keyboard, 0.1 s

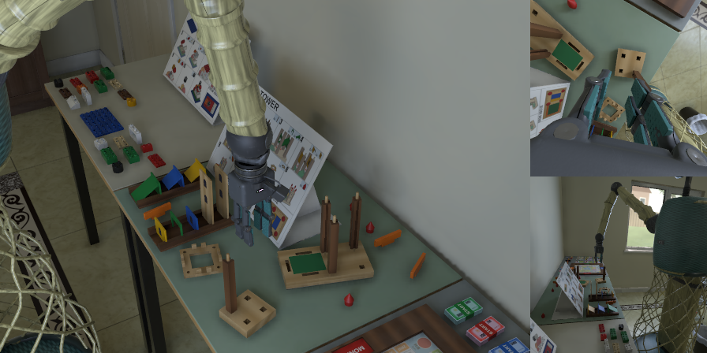R -40 906 1076, 1 100 0, -80 1 -60, 34. Base. Camera 1140, -1 58 81, 100 2 0

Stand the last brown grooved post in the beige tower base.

> a12 f2 s6 q2
